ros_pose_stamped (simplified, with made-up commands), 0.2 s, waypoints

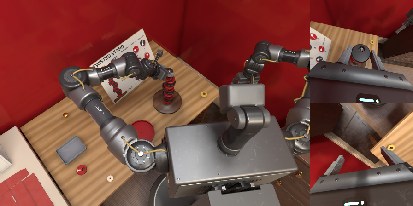R 505 -329 187, 0 0 -100, 0 100 0, 110. L 567 92 323, 43 -61 -67, -82 -58 0, 54. Base. Camera -145 237 1210, 51 -5 -86, -11 -99 -1
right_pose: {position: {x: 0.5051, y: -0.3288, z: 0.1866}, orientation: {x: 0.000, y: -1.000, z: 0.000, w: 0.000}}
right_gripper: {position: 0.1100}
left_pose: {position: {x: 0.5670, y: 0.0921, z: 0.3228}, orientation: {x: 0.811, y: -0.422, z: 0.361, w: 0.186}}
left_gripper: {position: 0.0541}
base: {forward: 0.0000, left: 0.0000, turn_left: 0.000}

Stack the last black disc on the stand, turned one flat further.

right_pose: {position: {x: 0.5049, y: -0.3286, z: 0.1868}, orientation: {x: -0.001, y: -1.000, z: 0.000, w: 0.000}}
left_pose: {position: {x: 0.5672, y: 0.0920, z: 0.3181}, orientation: {x: 0.811, y: -0.421, z: 0.361, w: 0.186}}
left_gripper: {position: 0.0446}
